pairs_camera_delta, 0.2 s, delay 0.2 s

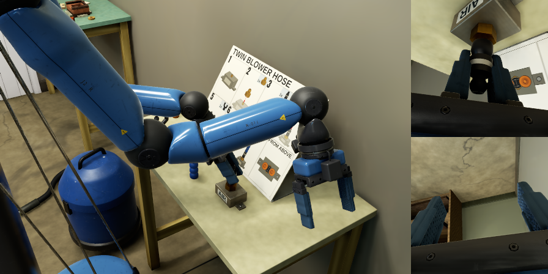R 250 154 822, 22 96 15, 90 -26 36, 94. L 78 103 1092, 48 82 32, 37 -52 77, 25. Camera 779, -1 -83 -56

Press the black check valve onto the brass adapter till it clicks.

R: position x=+5 y=+4 z=+1 rotation rx=+0.0 ry=-0.2 rz=+0.3 | L: position x=+6 y=+17 z=+10 rotation rx=+0.2 ry=-0.4 rz=+0.6 grip=-25
